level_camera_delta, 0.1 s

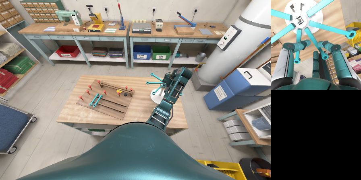R 256 594 427, 8 100 0, 47 -3 -88, 29, tips 0 -26 152, 13 7 154, -23 13 153. Base. Head 3 55. Camera 1631, 0 82 58, 100 0 0

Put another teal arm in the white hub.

R474480507500495500501t500501500i504503500m502499500 B500500500 E501500
